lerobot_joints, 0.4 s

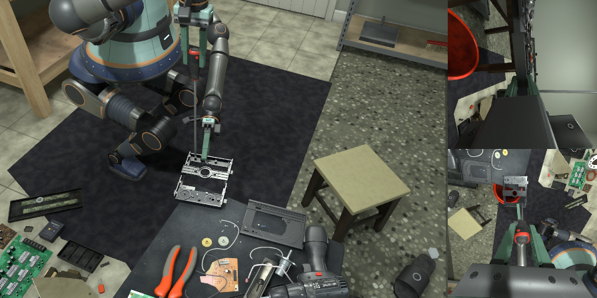R joints 142 49 -114 83 119 -111 -67, 416 -324 373, 0 -2 -100, -99 -15 0, 30. L joints 58 -16 -110 48 81 18 81, 441 -317 13, 32 -94 -16, 3 -16 99, 20. Torso joints 9. Camera 766 -1006 865, -24 64 -73, 92 39 4
{"right_j1.pos": 141.6, "right_j2.pos": 49.5, "right_j3.pos": -114.1, "right_j4.pos": 83.0, "right_j5.pos": 119.1, "right_j6.pos": -111.1, "right_j7.pos": -66.8, "right_grip.pos": 37, "left_j1.pos": 58.3, "left_j2.pos": -16.0, "left_j3.pos": -110.3, "left_j4.pos": 48.4, "left_j5.pos": 81.3, "left_j6.pos": 18.1, "left_j7.pos": 80.6, "left_grip.pos": 25, "t1.pos": 9.5}

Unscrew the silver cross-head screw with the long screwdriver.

{"right_j1.pos": 140.5, "right_j2.pos": 51.4, "right_j3.pos": -111.5, "right_j4.pos": 84.8, "right_j5.pos": 117.8, "right_j6.pos": -111.5, "right_j7.pos": -116.1, "right_grip.pos": 25, "left_j1.pos": 58.4, "left_j2.pos": -16.0, "left_j3.pos": -110.5, "left_j4.pos": 48.4, "left_j5.pos": 81.0, "left_j6.pos": 18.6, "left_j7.pos": 81.2, "left_grip.pos": 1, "t1.pos": 10.2}
